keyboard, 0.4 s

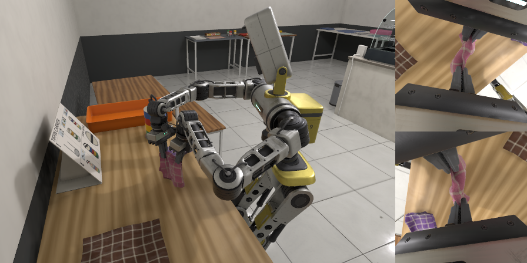R -145 600 901, 8 99 -6, -57 0 -82, 3. L -80 597 856, -21 97 14, 57 0 82, 3. Base. Camera 760, 0 48 88, 100 0 0

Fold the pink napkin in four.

R> z2 L> z3 B 0 0 -5.7
